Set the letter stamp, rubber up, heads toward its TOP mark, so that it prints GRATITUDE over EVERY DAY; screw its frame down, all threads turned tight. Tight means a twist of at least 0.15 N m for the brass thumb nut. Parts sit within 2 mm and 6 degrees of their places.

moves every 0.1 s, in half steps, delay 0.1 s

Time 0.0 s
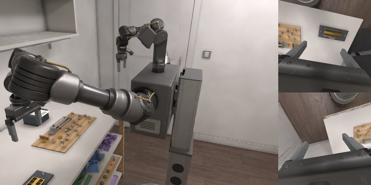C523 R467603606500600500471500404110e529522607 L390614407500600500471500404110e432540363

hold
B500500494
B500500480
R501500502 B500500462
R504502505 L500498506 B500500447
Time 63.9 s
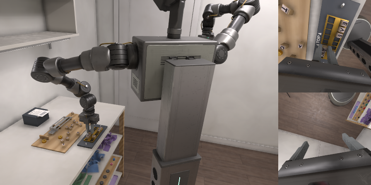C523 R617563594500600500405500470110e652481543 L428675494500600499597500477017e383568471

L500512500
L500510500
L500508500
hold
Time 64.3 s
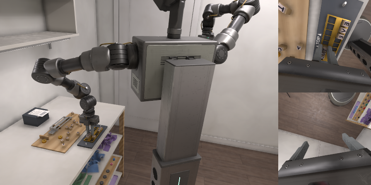C523 R617563594500600500405500470110e652481543 L428677494500600499597500478017e384569471

hold
L500502500500500500514
L500502500500500500507
hold
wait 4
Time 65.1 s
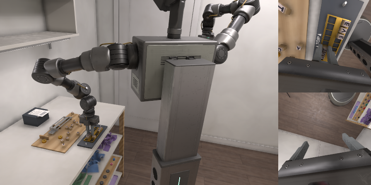C523 R617563594500600500405500470110e652481543 L428677494500600499597500478024e384569471

hold
L500484500
L502456499e490470495
L494442500503486500500
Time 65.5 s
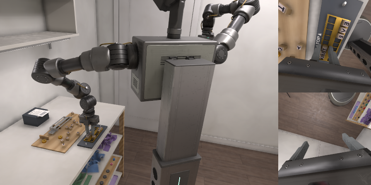C523 R617562594500600500405500470110e652481543 L428674494500600500597500477024e383567471

L482452500500458500500
L466472500500430500500
L454486502500408500500
L449496499500396500500
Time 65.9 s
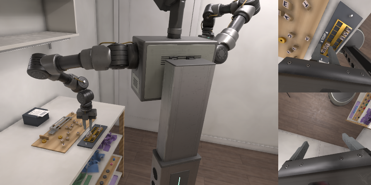C523 R617563594500600500405500470110e652481543 L422667494500600500598500520024e381561464

L448500500500392500500
L448504500500394500500
L452510502500404500500e499490483
L462518501500422500500
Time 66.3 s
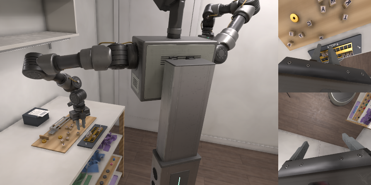C523 R617563594500600500405500470110e652481543 L412668494500600500561500579024e381559458

L477524501500448500500
L490522498500472500500
L497512500500488500500
hold
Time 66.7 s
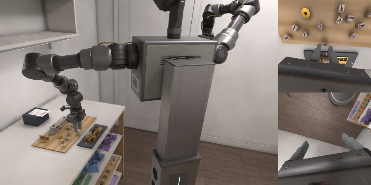C523 R617563594500600500405500470110e652481543 L409672494500600500539500592024e381560458

hold
hold
L501514502
L501528502
L500532500
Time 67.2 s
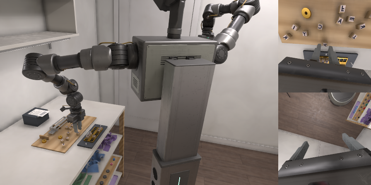C523 R617563594500600500405500470110e652481543 L409673494500600500538500592024e381561459

L500524500
L499514498
L500506500500500500489
hold
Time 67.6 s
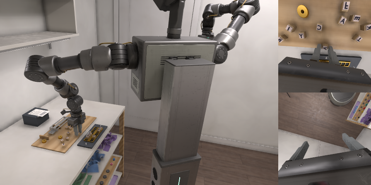C523 R617563594500600500405500470110e652481543 L409678494500600500538500592024e381563461

hold
hold
L500494500
L500470500
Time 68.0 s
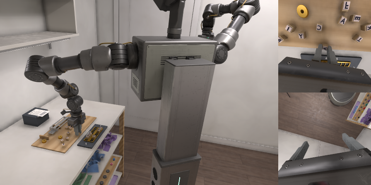C523 R617563594500600500405500470110e652481543 L409678494500600500538500592017e381563461

L503446500500504500500
L515444493500526500500
L530456485500552500500
L546474477500578500500
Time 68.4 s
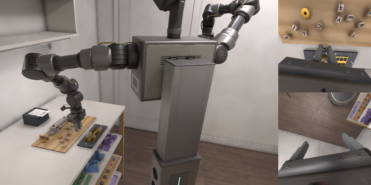C523 R617563594500600500405500470110e652481543 L411669494500600500548500588017e381558456

L557486475500592500500e500500513
L562494471500600500500
L562498471500602500500
L562504471500598500500
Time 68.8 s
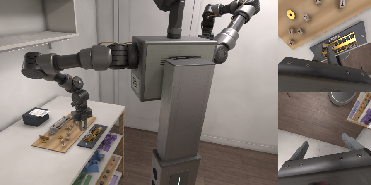C523 R617563594500600500405500470110e652481543 L422666489500600500591500542017e381560459

L560508472500592500500
L547514478499574498500
L534520484499552498500
L516520491500528500500
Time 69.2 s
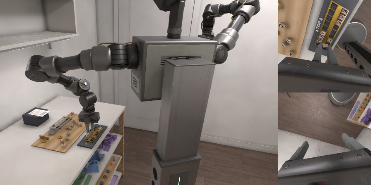C523 R617563594500600500405500470110e652481543 L432668484500600500599500484017e382565464

L506518495
L500512500
L500510500
hold
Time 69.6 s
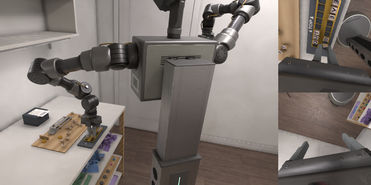C523 R617562594500600500405500470110e652481543 L434671483500600500597500477017e383567464

hold
hold
hold
L500508500500502500500
L500516500
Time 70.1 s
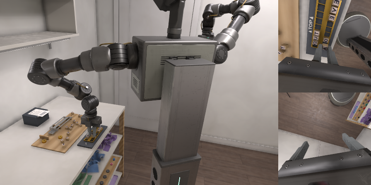C523 R617563594500600500405500470110e652481543 L434672483500600500597500477017e383568464

L500520500
L500516500
L500514500
L502512499
